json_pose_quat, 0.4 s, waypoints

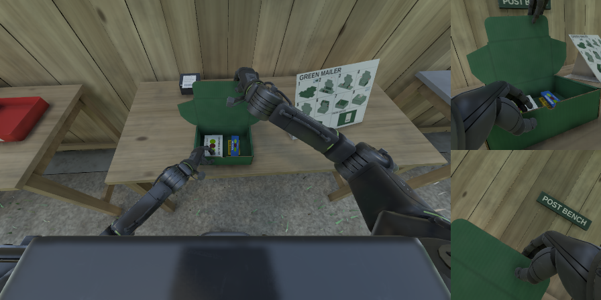R 613 -41 1122, 59 26 -77, 79 0 61, 17, tips 13 24 105, 18 54 106, 3 55 105, -11 55 102, -23 57 92. L 450 55 896, 28 -58 -76, -95 -5 -31, 17, tips 13 -24 104, 20 -52 105, 5 -54 105, -8 -34 55, -17 -33 49. Base. Head 0 58. Camera 121 0 1474, 53 0 -85, 0 -100 0
{"right": {"position": [0.613, -0.041, 1.122], "rotation": [0.138, 0.633, 0.695, 0.312], "gripper": 0.017, "thumb": [0.013, 0.024, 0.105], "index": [0.018, 0.054, 0.106], "middle": [0.003, 0.055, 0.105], "ring": [-0.011, 0.055, 0.102], "little": [-0.023, 0.057, 0.092]}, "left": {"position": [0.450, 0.055, 0.896], "rotation": [0.105, 0.646, -0.680, 0.330], "gripper": 0.017, "thumb": [0.013, -0.024, 0.104], "index": [0.020, -0.052, 0.105], "middle": [0.005, -0.054, 0.105], "ring": [-0.008, -0.034, 0.055], "little": [-0.017, -0.033, 0.049]}, "base": [0.000, 0.000, 0.000], "head": [0.000, 1.011]}

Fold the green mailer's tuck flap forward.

{"right": {"position": [0.614, -0.040, 1.120], "rotation": [0.139, 0.628, 0.699, 0.313], "gripper": 0.003, "thumb": [0.013, 0.032, 0.105], "index": [0.018, 0.045, 0.106], "middle": [0.003, 0.047, 0.105], "ring": [-0.011, 0.047, 0.102], "little": [-0.023, 0.049, 0.092]}, "left": {"position": [0.449, 0.055, 0.888], "rotation": [0.107, 0.648, -0.678, 0.330], "gripper": 0.004, "thumb": [0.013, -0.030, 0.104], "index": [0.020, -0.045, 0.105], "middle": [0.005, -0.046, 0.105], "ring": [-0.008, -0.034, 0.056], "little": [-0.018, -0.032, 0.050]}, "head": [-0.002, 1.010]}
